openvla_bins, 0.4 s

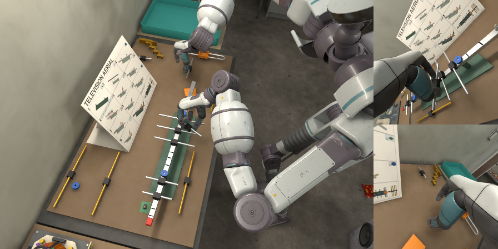R -27 -292 1467, -7 60 79, -45 -73 51, 38, tips 21 18 153, 21 98 154, 9 54 93. L 7 5 1218, -10 82 56, 98 17 -8, 15, tips 22 -33 152, 24 -80 154, 9 -56 78. Base. Camera 1119, 5 -59 -80

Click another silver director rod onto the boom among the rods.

159 103 177 128 150 150 82 128 128 128 128 128 128 128 128 128 96 179 86 130 99 89 1 128 128 128 128 128 128 128 128 128 128 128 128
